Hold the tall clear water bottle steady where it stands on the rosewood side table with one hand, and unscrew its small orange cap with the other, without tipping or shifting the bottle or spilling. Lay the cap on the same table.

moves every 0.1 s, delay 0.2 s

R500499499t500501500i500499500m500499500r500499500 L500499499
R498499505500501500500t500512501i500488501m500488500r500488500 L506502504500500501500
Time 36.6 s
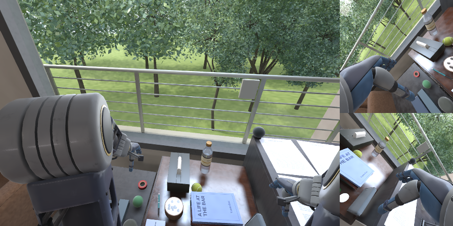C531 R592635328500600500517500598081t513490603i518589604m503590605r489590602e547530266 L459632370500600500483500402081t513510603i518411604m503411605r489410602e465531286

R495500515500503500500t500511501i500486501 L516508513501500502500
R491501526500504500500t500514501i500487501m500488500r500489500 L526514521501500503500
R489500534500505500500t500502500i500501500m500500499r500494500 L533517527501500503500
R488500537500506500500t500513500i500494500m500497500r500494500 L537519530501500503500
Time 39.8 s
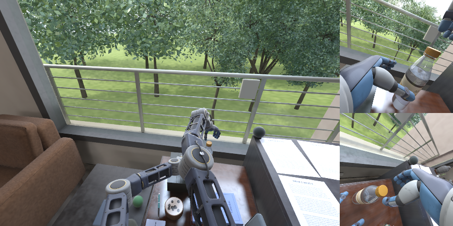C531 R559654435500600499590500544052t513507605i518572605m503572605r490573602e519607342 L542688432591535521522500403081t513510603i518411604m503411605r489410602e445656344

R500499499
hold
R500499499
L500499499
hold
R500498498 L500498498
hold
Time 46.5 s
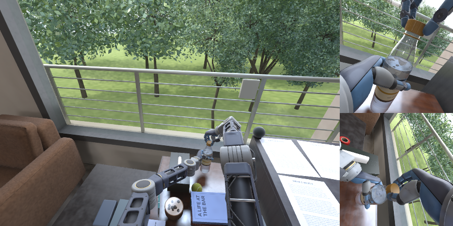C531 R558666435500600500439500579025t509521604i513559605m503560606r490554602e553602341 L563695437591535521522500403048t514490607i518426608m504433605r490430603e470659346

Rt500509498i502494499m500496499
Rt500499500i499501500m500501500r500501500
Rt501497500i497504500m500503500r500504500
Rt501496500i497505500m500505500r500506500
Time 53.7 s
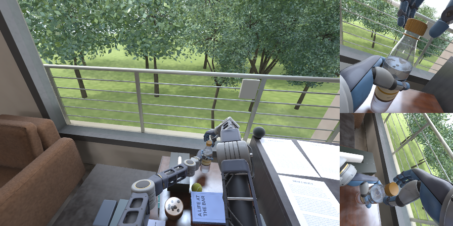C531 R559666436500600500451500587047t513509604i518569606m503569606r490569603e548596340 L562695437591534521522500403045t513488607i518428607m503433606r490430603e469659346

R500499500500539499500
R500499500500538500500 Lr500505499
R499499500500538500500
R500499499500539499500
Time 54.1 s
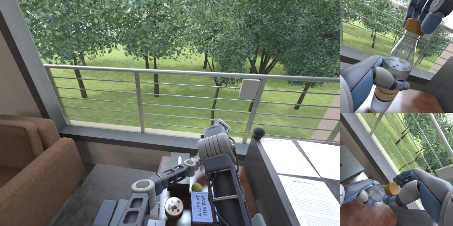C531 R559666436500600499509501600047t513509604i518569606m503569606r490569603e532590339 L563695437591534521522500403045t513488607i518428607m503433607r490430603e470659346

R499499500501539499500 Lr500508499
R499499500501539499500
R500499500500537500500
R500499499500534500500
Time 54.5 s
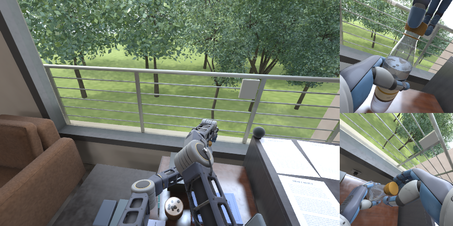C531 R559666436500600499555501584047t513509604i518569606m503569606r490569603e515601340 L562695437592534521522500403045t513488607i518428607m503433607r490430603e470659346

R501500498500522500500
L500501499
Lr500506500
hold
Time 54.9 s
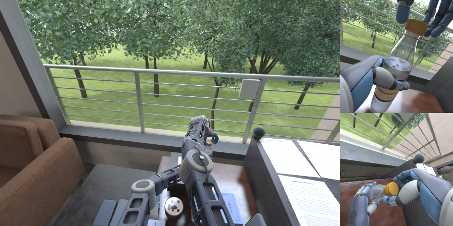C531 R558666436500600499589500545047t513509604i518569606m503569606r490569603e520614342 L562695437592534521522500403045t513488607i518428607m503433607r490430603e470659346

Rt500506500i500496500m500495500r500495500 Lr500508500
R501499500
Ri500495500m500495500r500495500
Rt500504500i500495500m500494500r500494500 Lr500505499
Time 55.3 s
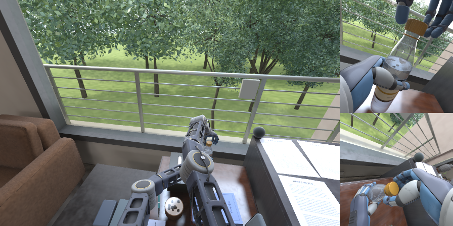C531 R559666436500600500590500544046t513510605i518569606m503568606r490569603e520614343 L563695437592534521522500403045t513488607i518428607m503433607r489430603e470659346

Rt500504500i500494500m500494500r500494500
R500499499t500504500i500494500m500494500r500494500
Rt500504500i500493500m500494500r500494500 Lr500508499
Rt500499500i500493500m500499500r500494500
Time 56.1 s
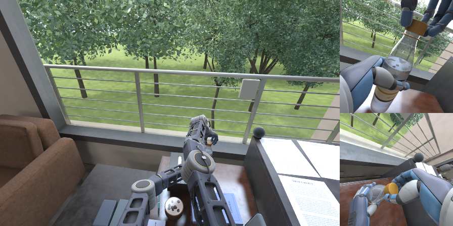C531 R559666436500600500590500545030t513516605i518558606m503558606r490554603e521614343 L563695437592534521522500403045t513488607i518428607m503433607r489430603e470659346

R500498499501467500500i500491498 Lr501508499
R500498498500466500500t500512497
R501498498500465500500m500495498
R500498498500465500500 Lr500505499
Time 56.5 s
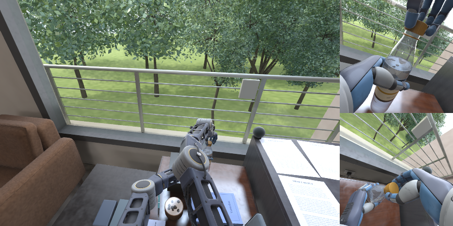C531 R559666436500600500566500575027t514519604i517559605m503558606r490553603e515605340 L562695437592534521523500403045t513488607i518428607m503433607r489430603e470659346

R500498498500465499500e537477499
R500498499500465499500t499514497i499490498 L500501499r500508499
R500497499500465500500t499513497i499491498
R500496499500465500500t499512497
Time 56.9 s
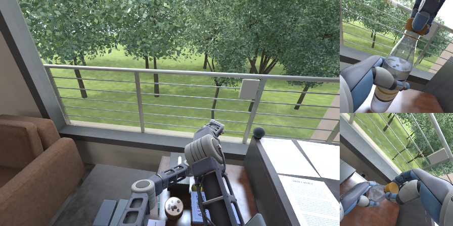C531 R559666436500600500522500598027t514519604i518559605m503558605r490553603e526592339 L562695437592534521522500403045t513488607i518428607m503433607r490430603e470659346

R500496498501465500500m501496499
R501496498501468501500t499514496i500490497m501495498 Lr500505500
R501496499500474501500t500516496i500489497
R500499498499484500500t500514496i500491497 Lr500508499
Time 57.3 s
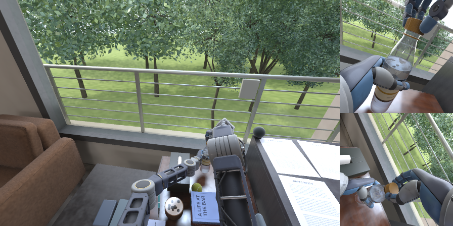C531 R559665436501600500472500596027t513519604i517559606m503558605r490553603e543591340 L563695437592534521522500403045t513488607i518428607m503433607r490430603e470659346

R500500498t501513497i500493498m500496499
hold
Lt499481498r500505500
R500500499
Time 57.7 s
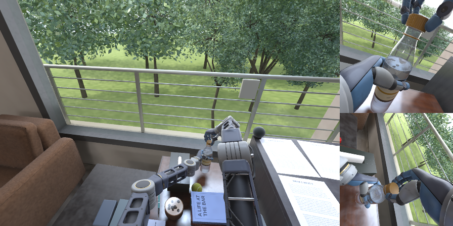C531 R559664436500600500448500585027t512519604i518558605m503558605r490553603e550598340 L563695437592534521522500403045t513488607i518428607m503433607r490430603e470659346

hold
R500497499 Lr500508499
R500494499
R500490499
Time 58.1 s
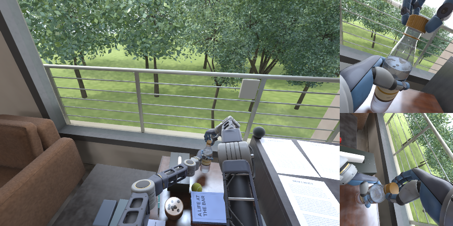C531 R559665436500600500448500586027t512519604i518558605m503558605r490553603e550598341 L563695437592534521522500403045t513488607i518428607m503433607r490430603e470659346

R500486499
R503482497501502500500 Lr500505500
R509479493501507500500e493478496
R520483486500510500500 Lr500508499
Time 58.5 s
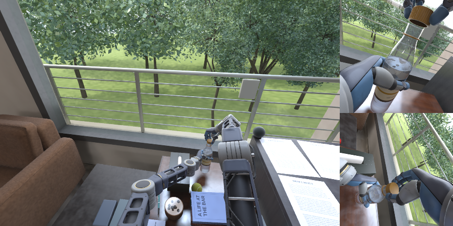C531 R559661436500600500448500586027t512519604i518558605m503558605r490553603e550596340 L563695437592534521522500403045t513488606i518428607m503433607r490430603e470659346

R531491479500512500500
R538505475500513500500
R534519476500512500500 Lr500505499
R528532481499510500500t502512497i499492498
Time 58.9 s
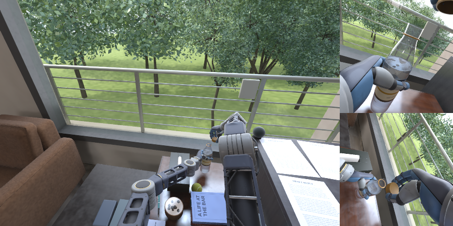C531 R565656432500600500458500591027t512519604i518558605m503558605r490553603e549585337 L563695437592534521522500403045t513488606i518428607m503433607r489430603e470659346

R521540486500508500500 Lr500508499
R514546490500507500500
R510548492500506499500e508523507
R507549494500505499500e507527508
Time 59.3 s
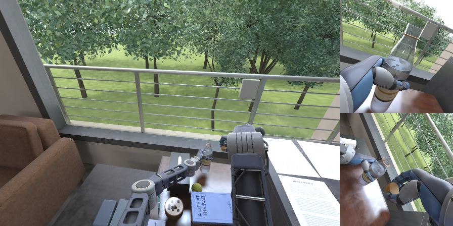C531 R579668423500600500474500597027t513519604i518558605m503558605r490553603e554584335 L563695437592534521522500403045t513488606i518428607m503433607r489430603e470659346

R504548496500504500500e509530507 Lr500506500
R503548498e511535507
R502549498e511538506 Lr500508499
R501549498e509540505
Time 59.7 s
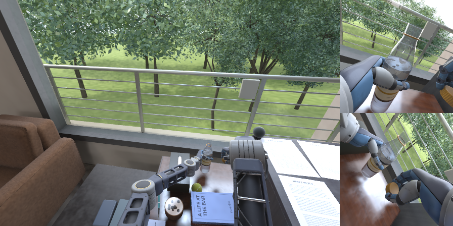C531 R583689420500600500482500598027t513519604i518558605m503558605r490553603e558595338 L563695437592534521522500403045t513488606i518428607m503433607r489430603e470659346

R500548499
R500544499 Lr500505500
R499537499
R500528499
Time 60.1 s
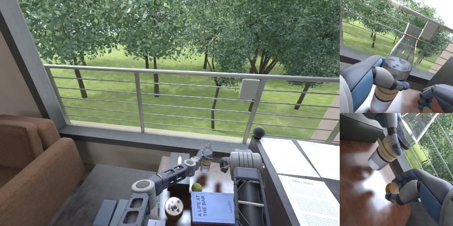C531 R583710420500600500482501598027t513519604i518558605m503558605r490553603e562611340 L563695437592534521522500403045t513488606i518428607m503433607r489430603e470659346

R501519499 Lr501508499
R500510499
R499503500
hold
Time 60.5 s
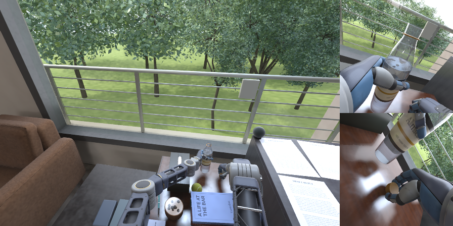C531 R583722420500600500482500598027t513519604i518558605m503558605r490553603e564624340 L563695437592534521522500403045t513488606i518428607m503433607r489430604e470659346

hold
R500499499
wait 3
R499499500
hold
hold
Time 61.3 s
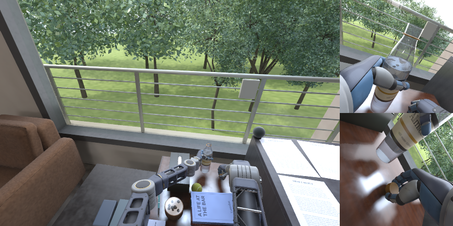C531 R583725420500600500482500598027t513519604i518558605m503558605r490553603e564625340 L563695437592534521522500403045t513488606i518428607m503433607r490430603e470659346

hold
R500500499
R500502499
R500504499
R500505499
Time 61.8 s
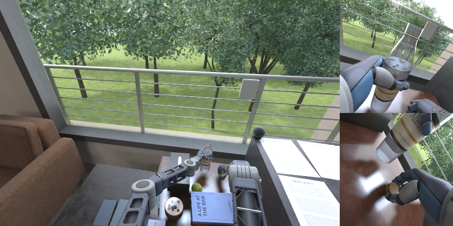C531 R583725420500600500482500598027t513519604i518558605m503558605r490553603e563625340 L563695437592534521522500403045t513488606i518428607m503433607r490430603e470659346

R500505499
R500504499
R500505499t500514497m501495498
R500507498t500516496i499491498
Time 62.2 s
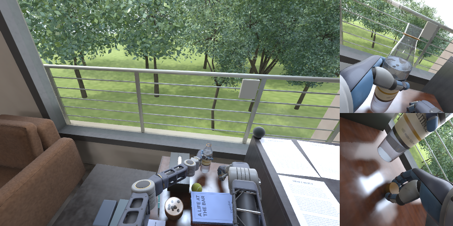C531 R583727420500600500482500598027t513519604i518558605m503558605r490553603e564628339 L563695437592534521522500403045t513488606i518428607m503433607r490430603e470659346

R500498498t500519495i499490497m501495498 L500499499500500500500
Ri499490498m500495499
hold
hold
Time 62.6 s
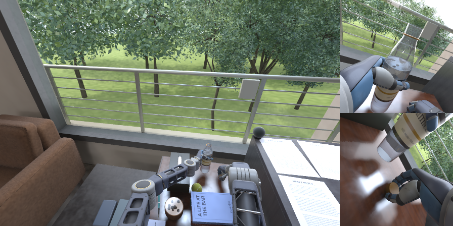C531 R583727420500600500482500598027t513519604i518558605m504558605r490553603e564628339 L563695437591534521522501403045t513488606i518428607m503433607r490430603e470659346

hold
hold
Rt501510498i500494499m500496499 Lt500490500i500503501m500507499r500504500
Rt500501500i500499500m500499500 Lt500499500i500501500m500501500r500501500
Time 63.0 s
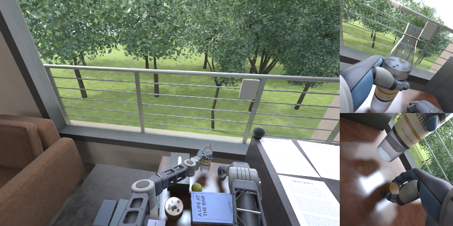C531 R583727420500600500482500598027t512519604i518559605m503558605r490553603e564628339 L563695437591534521522501403045t513488606i517428607m503433607r490430603e470659346

Rt500498500i500502500m500502500r500502500 Lt500502500i500499500m500498500r500498500
Rt500496500i500504500m500504500r500505500 Lt500502501i500497500m500496500r500496500
Rt500491500i500510500m500510500r500514500 Lt500508500i500493500m500486499r500486500
Rt500489500i500512500m500512500r500513500 Lt500513498i500489498m500474497r500479498
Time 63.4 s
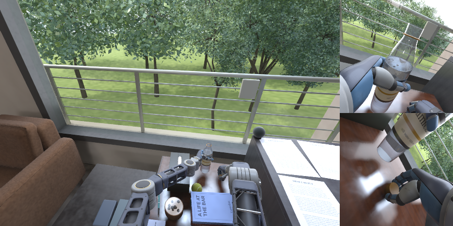C531 R583727420500600500482500598030t512517604i518560605m503559605r490554603e564628339 L563695437592534521522500403051t513492606i518425607m503431607r490428603e470659346

R499499499t500493501m500508500r500511500 Lt499513497i500490497m500480498r500485498
Rr500507499 Lt500512496i500492497m500490499
Ri500501500m501502500 Li500493497
Ri500499500 Lt500502499i500495498m500502500
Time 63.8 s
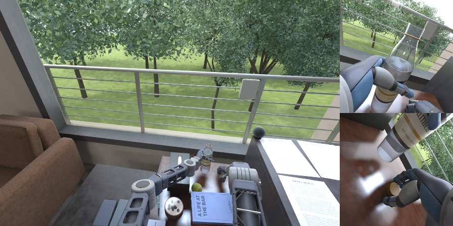C531 R583727420500600500482500598051t512508604i518572606m503570605r490568603e564628339 L562695437591534521522500403081t512507604i518412605m503409605r490410602e469659346

hold
Lt500498501m500501500
Ri500499500m500499500 Li500501500
Li500504501
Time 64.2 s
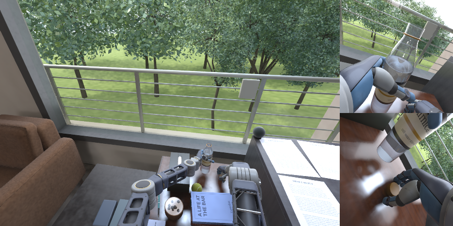C531 R583727420500600500482500598051t512508605i518572606m504571605r489571602e564628339 L563695437592534521522500403081t513511603i518407603m503410605r490410602e470659346

hold
Li500502501
hold
hold
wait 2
